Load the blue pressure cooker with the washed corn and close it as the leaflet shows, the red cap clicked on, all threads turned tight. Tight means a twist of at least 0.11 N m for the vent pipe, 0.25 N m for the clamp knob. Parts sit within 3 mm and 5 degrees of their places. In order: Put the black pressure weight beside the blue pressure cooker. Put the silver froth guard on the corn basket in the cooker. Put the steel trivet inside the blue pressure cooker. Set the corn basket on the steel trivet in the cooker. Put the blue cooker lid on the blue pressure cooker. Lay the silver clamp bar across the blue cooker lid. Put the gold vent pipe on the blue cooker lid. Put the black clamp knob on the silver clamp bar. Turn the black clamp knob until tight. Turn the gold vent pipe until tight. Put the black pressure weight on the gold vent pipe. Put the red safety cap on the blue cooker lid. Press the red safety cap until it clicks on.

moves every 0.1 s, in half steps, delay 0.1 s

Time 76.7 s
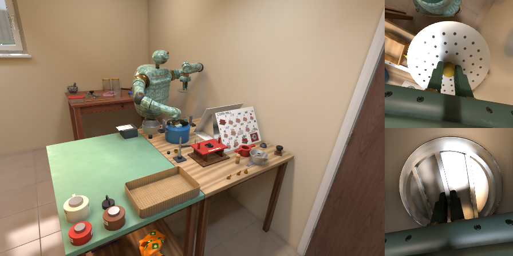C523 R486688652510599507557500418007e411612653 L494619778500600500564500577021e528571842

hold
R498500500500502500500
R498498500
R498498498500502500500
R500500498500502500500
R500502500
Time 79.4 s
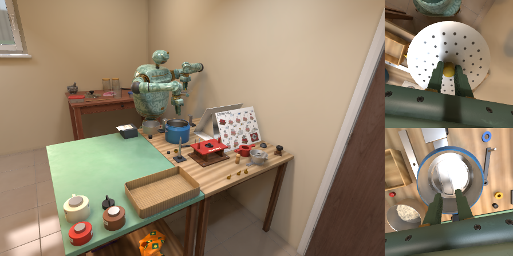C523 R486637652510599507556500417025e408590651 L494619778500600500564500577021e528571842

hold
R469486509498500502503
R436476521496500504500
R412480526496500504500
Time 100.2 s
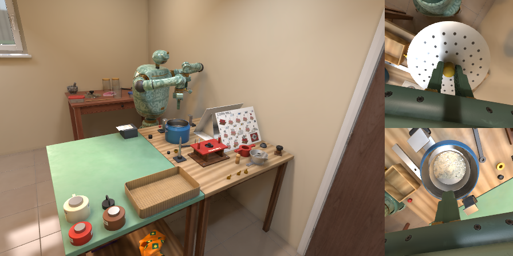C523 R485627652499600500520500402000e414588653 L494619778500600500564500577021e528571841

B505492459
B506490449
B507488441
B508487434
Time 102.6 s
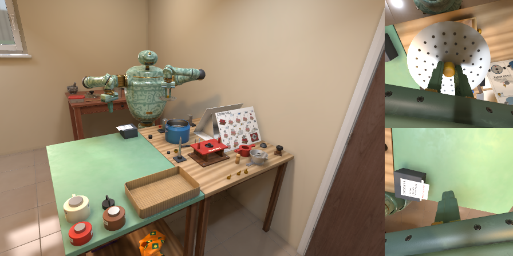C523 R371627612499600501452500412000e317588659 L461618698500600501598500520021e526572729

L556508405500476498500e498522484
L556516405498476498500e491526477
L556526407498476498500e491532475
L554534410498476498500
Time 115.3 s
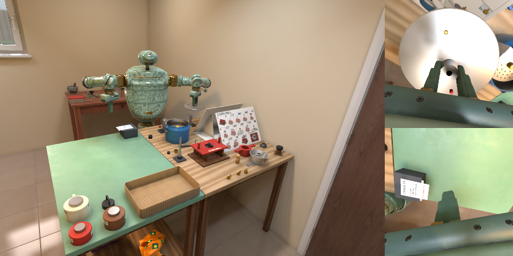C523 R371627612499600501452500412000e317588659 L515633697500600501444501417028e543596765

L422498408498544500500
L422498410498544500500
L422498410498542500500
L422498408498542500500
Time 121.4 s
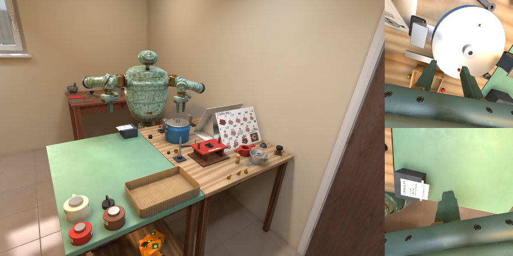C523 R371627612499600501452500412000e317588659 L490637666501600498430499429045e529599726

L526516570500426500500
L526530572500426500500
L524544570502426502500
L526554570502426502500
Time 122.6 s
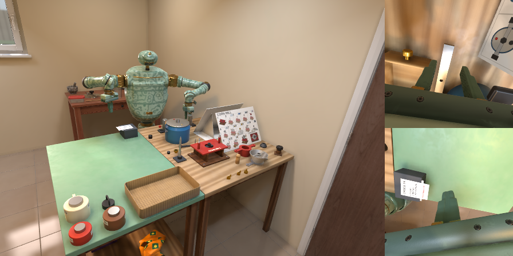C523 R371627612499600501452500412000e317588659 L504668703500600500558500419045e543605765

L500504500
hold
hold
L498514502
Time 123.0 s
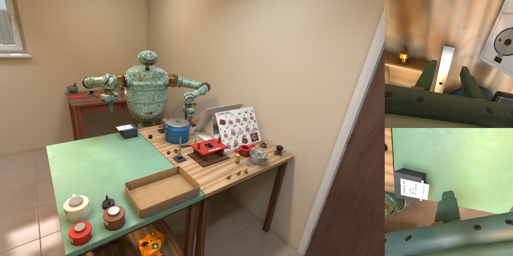C523 R371627612499600501452500412000e317588659 L504671703500600500559500419045e543606765

L496534502
L494552501
L494562501
L496558500
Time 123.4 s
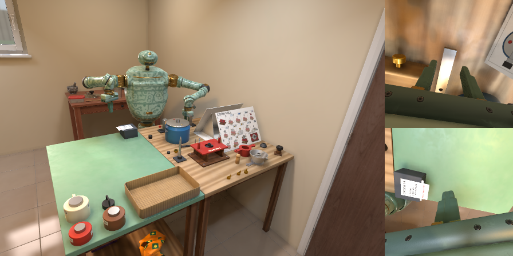C523 R371627612499600501452500412000e317588659 L503678704500600500559500419045e542609764

L498548502
L498534502
L500520500
L500508500
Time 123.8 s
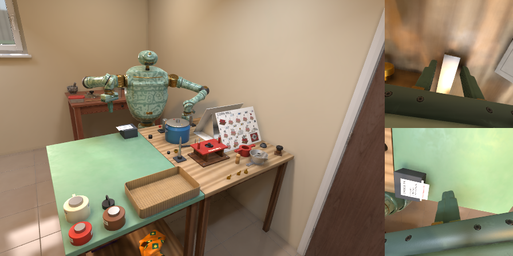C523 R371627612499600501452500412000e317588659 L503689704500600500559500419045e541614762

hold
hold
L500498502500500500460
L500498502500500500460
L500498500500500500460
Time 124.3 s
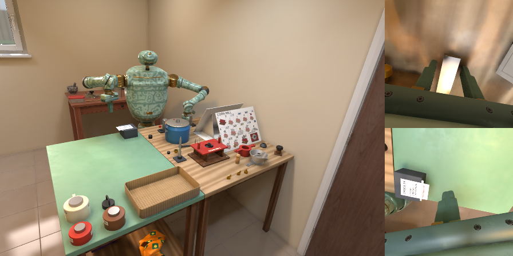C523 R371627612499600501452500412000e317588659 L503691704500600500558500419041e541615762

hold
hold
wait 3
L507500507
L518498516
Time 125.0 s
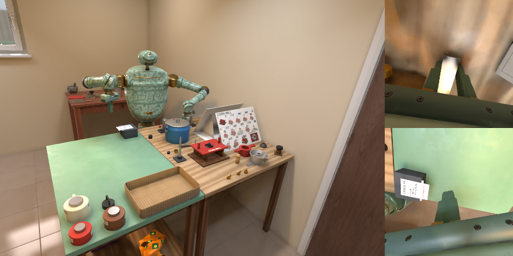C523 R371627612499600501452500412000e317588659 L503691704500600500558500419028e541614762

L531498525
L542498532
L544498535
L544498533
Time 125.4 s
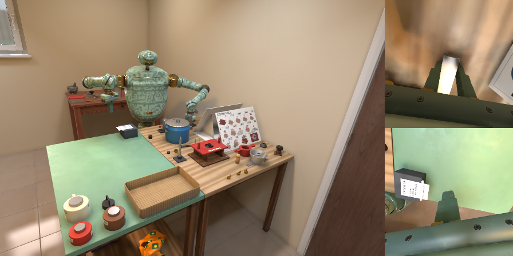C523 R371627612499600501452500412000e317588659 L511691709500600500558500419028e542612769

L544498531
L540498532
L531498525
L520498516
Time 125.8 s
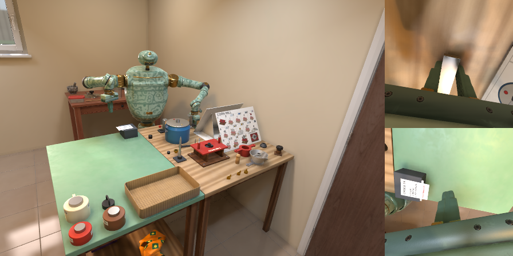C523 R371627612499600501452500412000e317588659 L520691716500600500558500419028e542608779

L509498507
hold
hold
L500498500500500500514
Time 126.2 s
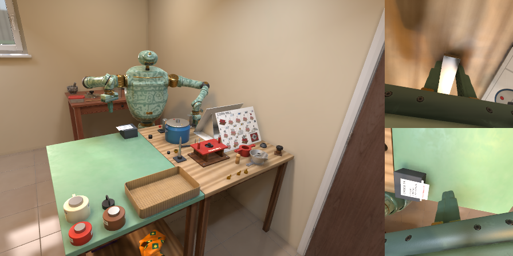C523 R371627612499600501452500412000e317588659 L522691717500600500558500419028e542607781

hold
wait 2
L496498500
L487498491
L474500481
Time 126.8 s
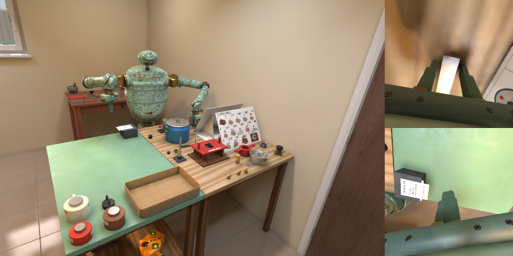C523 R371627612499600501452500412000e317588659 L522691717500600500558500419042e542607781

L458500468
L445500460
L441500456
L443500460
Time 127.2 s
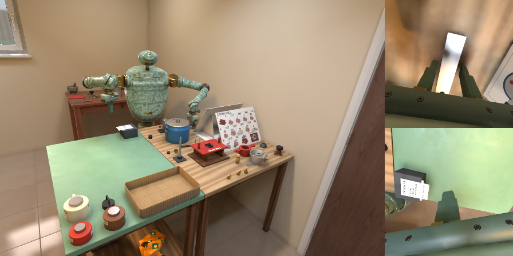C523 R371627612499600501452500412000e317588659 L513691711500600500558500419042e542611773

L457500471498500500500
L472498481
L487498491
hold
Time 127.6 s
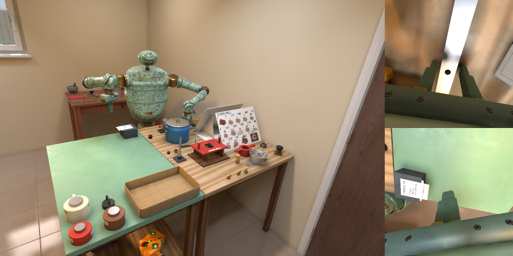C523 R371627612499600501452500412000e317588659 L503691704500600500559500419042e541615763

L500500500
L500500500500500500460
L498498500500500500460
L500498502500500500466
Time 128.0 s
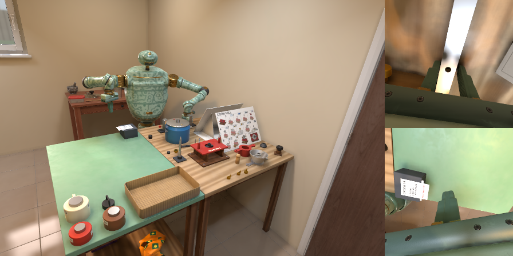C523 R371627612499600501452500412000e317588659 L503691704500600500559500419027e541615763

hold
hold
hold
L498480500
L498458500
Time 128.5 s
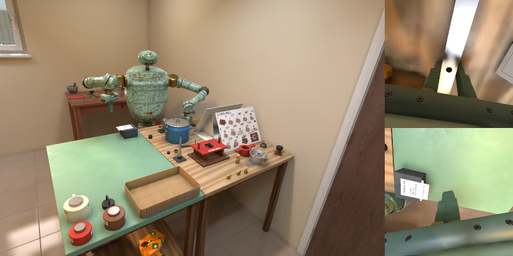C523 R371627612499600501452500412000e317588659 L503691704500600500558500419028e541615763

L498432500
L498414500e509458505
L494406497
L485408492500502500500
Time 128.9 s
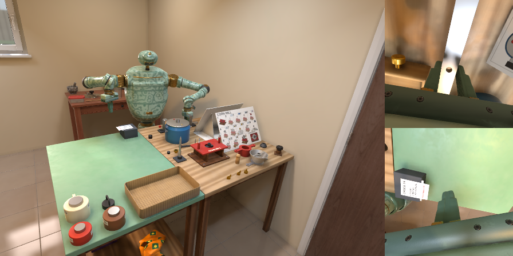C523 R371627612499600501452500412000e317588659 L503677704500600500558499419028e542609764

L470414481500506500500
L453416471500510502500
L437420461500514502500
L427424454500518500500
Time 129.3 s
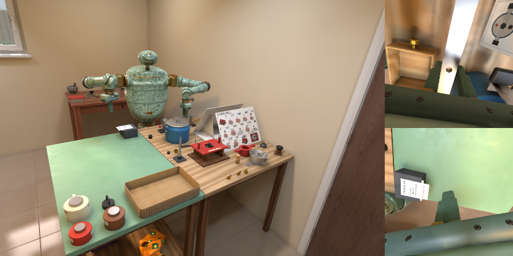C523 R371627612499600501452500412000e317588659 L496658700500600500555500416028e542602757

L424428450500518500500
L428432448500518500500
L447442439500518500500
L468454427500520500500
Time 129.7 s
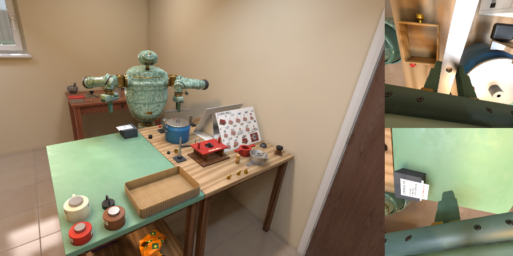C523 R371627612499600501452500412000e317588659 L481643689500600500543500410028e535593737

L495470414498522502500
L516484404498522500500
L531494396498522500500
L539500397498520500500
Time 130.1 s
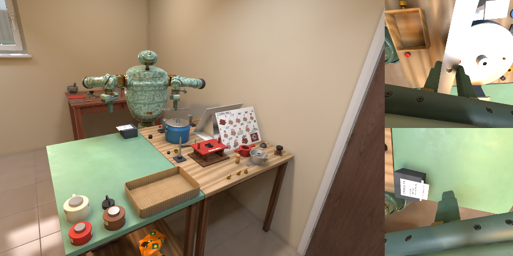C523 R371627612499600501452500412000e317588659 L478635671500600501528501404028e527590724

L532516422498516498500
L523526451498510498500
L514518478
L506506495
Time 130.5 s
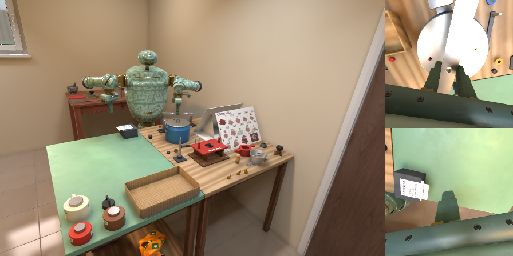C523 R371627612499600501452500412000e317588659 L483638653500600501515501401028e520595715

hold
hold
L502514502
L502530500
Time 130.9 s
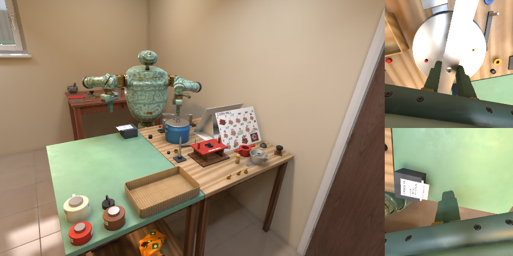C523 R371627612499600501452500412000e317588659 L484639652500600500515500401028e519596715

L502534500
L500530502
L500520502
L500510502
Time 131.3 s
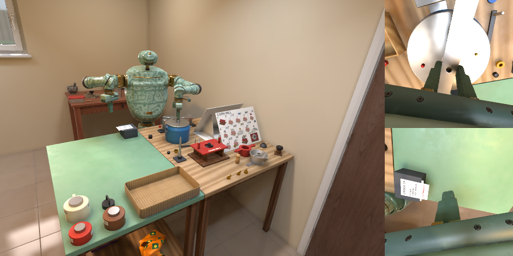C523 R371627612499600501452500412000e317588659 L484646652500600500516500401028e520600715

L500502502
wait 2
L498500502
L498498500
L498498500500502500500
L500500500
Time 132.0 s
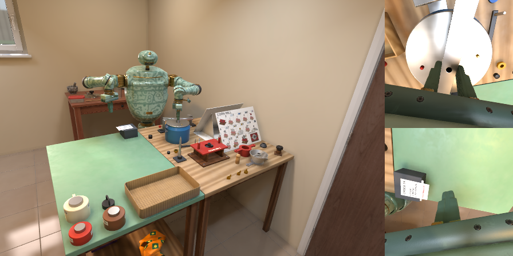C523 R371627612499600501452500412000e317588659 L484648652500600500515500401028e519601715

L500502502
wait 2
L500500502
L500500502500500500510
L500500502500500500503
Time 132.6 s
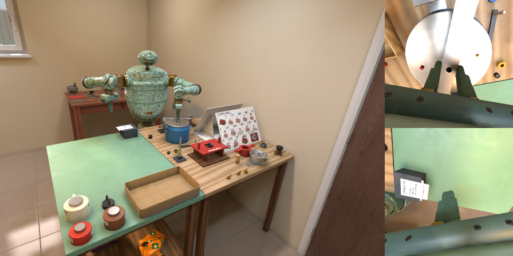C523 R371627612499600501452500412000e317588659 L484648652500600500515500401028e519601715

L500498500500498500500
L500498500500490500500
L498498500500482500500
L500498502498472500500
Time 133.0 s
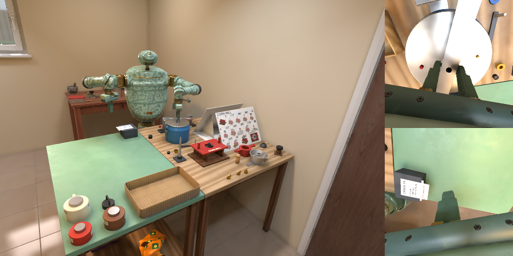C523 R371627612499600501452500412000e317588659 L484648652500600500520500402031e519601715

L500498502498464500500
L500500502500462500500
L500500500500462500500
L500498500500468500500
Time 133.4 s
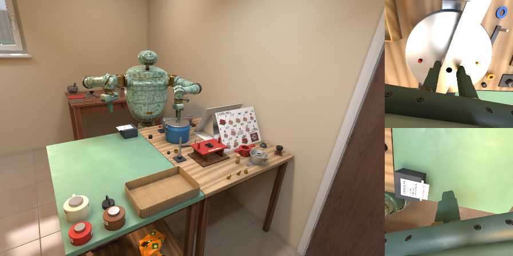C523 R371627612499600501452500412000e317588659 L484648652500600500545500411031e520599716

L500498502500478500500
L500498502500490500500
L498500500500498500469
L498500500
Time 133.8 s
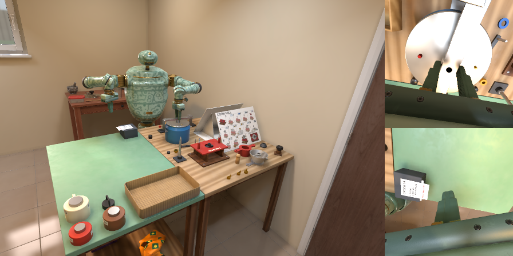C523 R371627612499600501452500412000e317588659 L485648652500600500557500418031e520598716

hold
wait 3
L500500502500500500517
hold
hold
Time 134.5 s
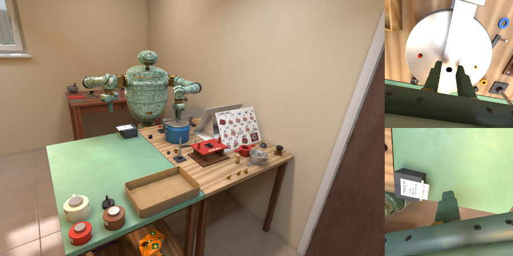C523 R371627612499600501452500412000e317588659 L484648652500600500557500418039e520598716

hold
L500490500
L500478500
L500462500
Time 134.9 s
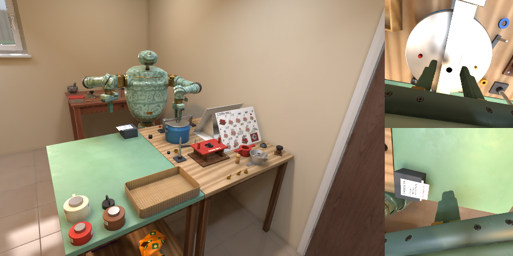C523 R371627612499600501452500412000e317588659 L484647652500600500557500418045e520597716

L498448502
L498454502
L500478502
hold
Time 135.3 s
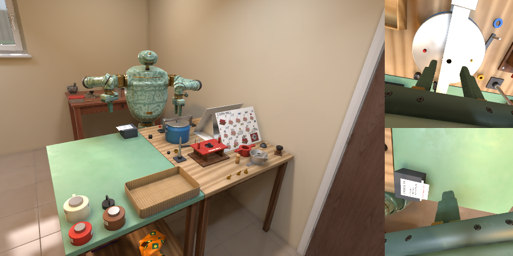C523 R371627612499600501452500412000e317588659 L484638652500600500557500418045e519591715

hold
hold
R513494523500486500540 L490490517500492500500
R528488549500470500540 L478480535500482500500
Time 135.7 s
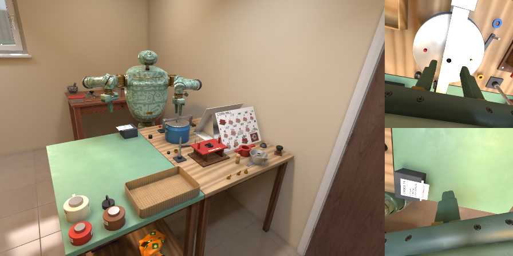C523 R371627612499600501452500412000e317588659 L484638652500600500557500418045e519591715

R541480578500454500540 L464468558500472500500
R553476597500440500540 L454460577500464500500e519456530
R558476604500434498532 L451454582500460500500e515450531
R560476606500432498500 L452456578500462502500e509448527
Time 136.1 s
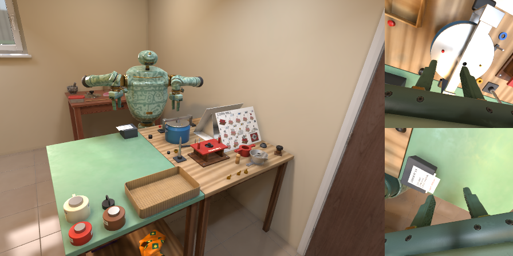C523 R380623627499600500484500401069e317586659 L477631664501600500572499431045e523584720

R560474606502432500500 L462466558500472502500e504460520
R560474606502434500500 L476478537502482502500
R560474604502434498500 L488490517502490502500
R557474598502436498500 L497496506
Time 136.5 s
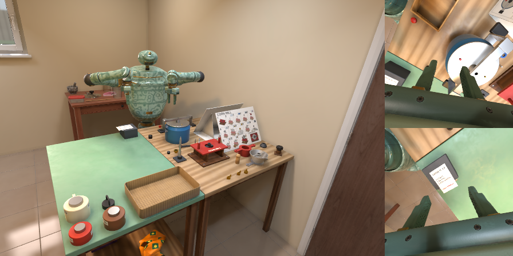C523 R391619647499600499528500404072e323582657 L470624676500600499585499447045e524575725

R545480578502452500500
R528486551502468500500
R513492525502484500500
hold
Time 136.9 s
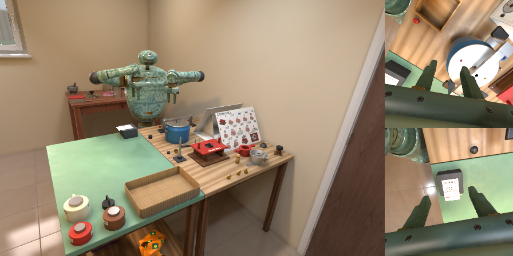C523 R402614667500600499566500425072e333578654 L469624678500600500586500450045e524575725

R500500502
hold
hold
B500499501
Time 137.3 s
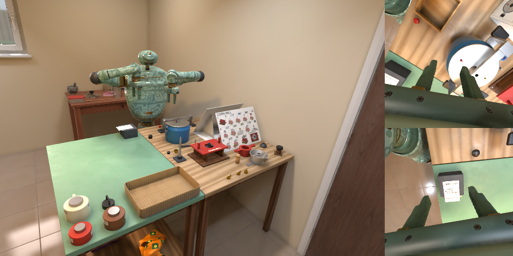C523 R403614668500600500567500426072e334578654 L469624677500600500586500450045e524575725

B499498502
B498496503
R500498502 B497493505
B496491507
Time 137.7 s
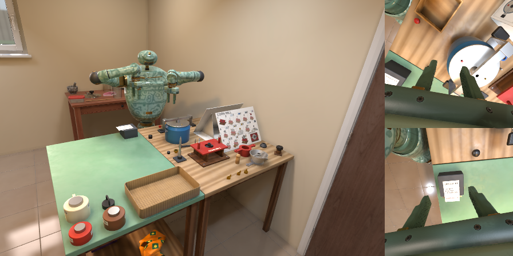C523 R402614668500600500568500426072e334578654 L469624678500600500587500450045e524575726

B495490508
B494489509
B494487510
B493485512
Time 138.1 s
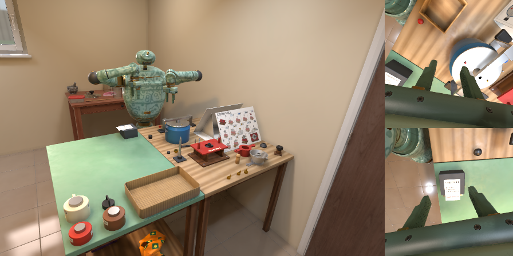C523 R400614668500600500570500428072e332578653 L466624680500600500588500452045e520575729

B492483513
B491481515
B490479516
B490478517
